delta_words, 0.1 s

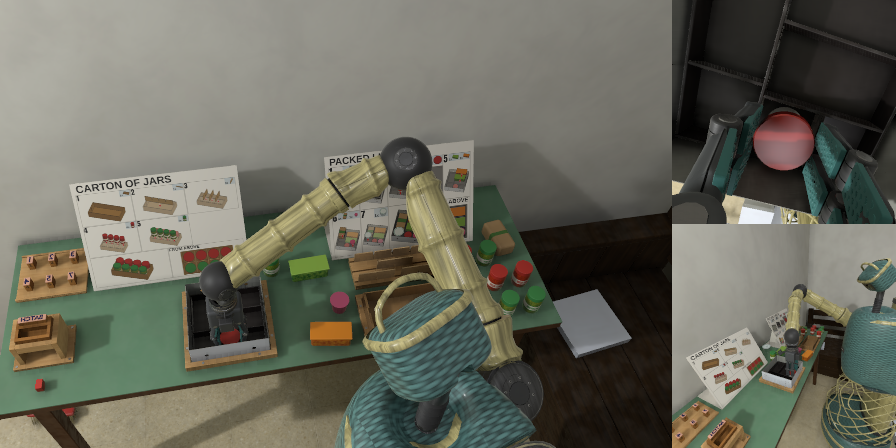R -221 1367 772, 0 100 -1, 98 0 19, 49. Camera 2204, 2 77 64, 100 -3 0

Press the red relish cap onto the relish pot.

R down 5 tipaway 0 close 9
